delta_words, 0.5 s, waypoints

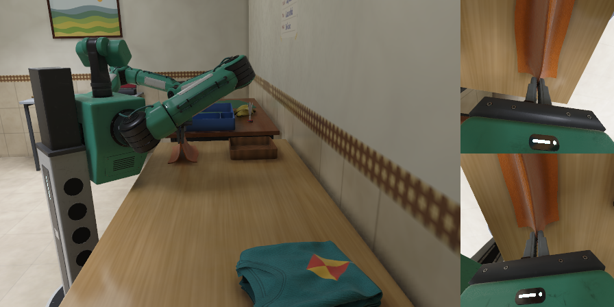R -230 393 1498, 0 100 1, 100 0 7, 5. L -251 393 1743, 0 100 -1, -100 0 -7, 5. Base. Camera 497, -1 29 96, 100 2 0

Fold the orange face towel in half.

R left 26 up 33 near 2 tipaway 0 close 5 L left 25 up 32 near 1 tipaway 0 close 5 B500501501
